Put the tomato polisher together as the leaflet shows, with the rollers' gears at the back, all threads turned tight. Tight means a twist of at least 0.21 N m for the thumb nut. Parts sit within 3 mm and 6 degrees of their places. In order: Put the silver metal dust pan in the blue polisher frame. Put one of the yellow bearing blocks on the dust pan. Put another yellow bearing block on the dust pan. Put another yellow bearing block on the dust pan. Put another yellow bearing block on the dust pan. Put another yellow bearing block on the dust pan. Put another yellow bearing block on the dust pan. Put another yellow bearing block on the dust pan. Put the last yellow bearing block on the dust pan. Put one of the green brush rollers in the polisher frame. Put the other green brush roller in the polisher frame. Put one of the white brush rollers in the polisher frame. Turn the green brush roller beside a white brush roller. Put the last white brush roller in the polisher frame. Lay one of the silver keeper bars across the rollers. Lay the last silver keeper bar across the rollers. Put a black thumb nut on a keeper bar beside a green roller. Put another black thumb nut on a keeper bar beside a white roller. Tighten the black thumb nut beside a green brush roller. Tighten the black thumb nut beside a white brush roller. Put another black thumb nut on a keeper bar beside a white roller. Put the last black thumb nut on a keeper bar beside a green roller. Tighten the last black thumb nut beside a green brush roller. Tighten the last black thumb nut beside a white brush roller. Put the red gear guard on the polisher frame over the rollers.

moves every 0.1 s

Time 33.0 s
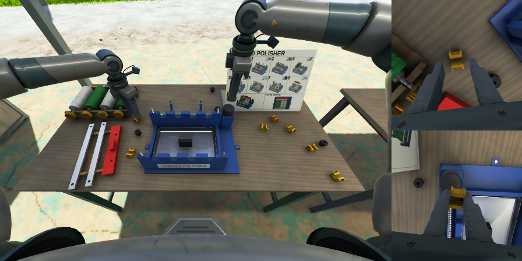C553 R528595365501600500492500400023e605529329 L419632375501600500583499444043e363548312 E500552

R436520489500492500500
R453535492500494500500
R471541494
R487536497500498501500
R496524497
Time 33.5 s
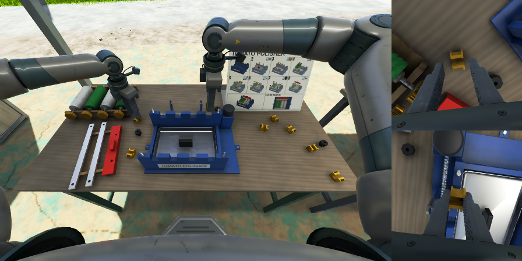C553 R510607363501600500500500400023e590535336 L419632375501600500583500444043e363548312 E500552

R499513498
hold
hold
hold
hold
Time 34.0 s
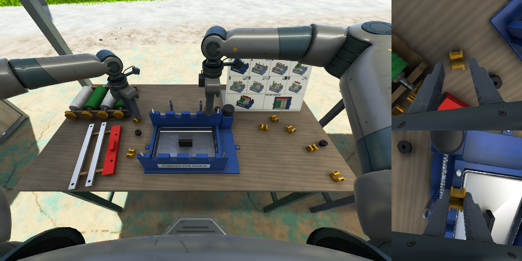C553 R509611362500600500500500400023e590538337 L419632375501600500583500444043e363548312 E500552

hold
hold
hold
R503499499 L503498499
R504499499
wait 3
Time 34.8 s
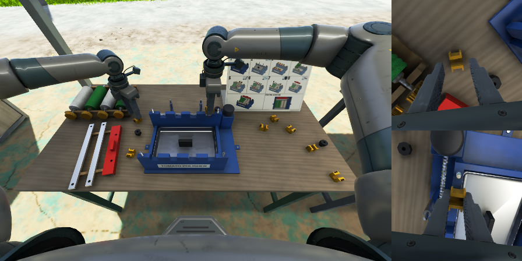C553 R510611362500600500500500400023e590538337 L420632375501600500583500444043e363548313 E500552

hold
R499500500 L501504500
R499500501 L501509500
R499500501 L501517500500499501500
R500501501 L501522499
R500503500 L501522499
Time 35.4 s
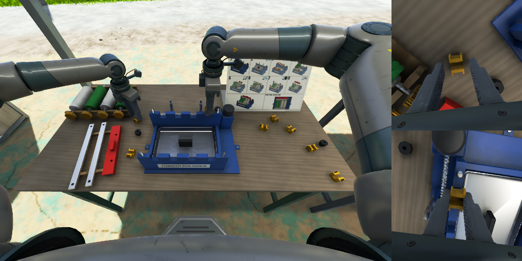C553 R509611363500600500500500400023e590538337 L420637375500600500583500444043e364551313 E500552

R501506499 L500518499
R501510498 L500511499
R501513498
R501518498
R501523498
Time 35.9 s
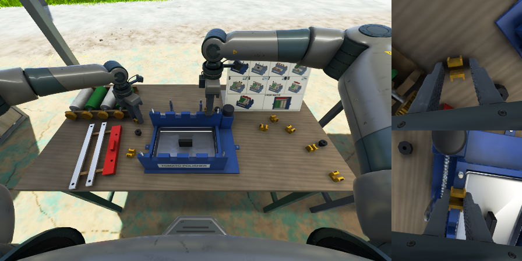C553 R509613364500600500500500400023e590539338 L420642376500600500583500445043e364554314 E500552

R501524498
hold
R501524498
L501500501
hold
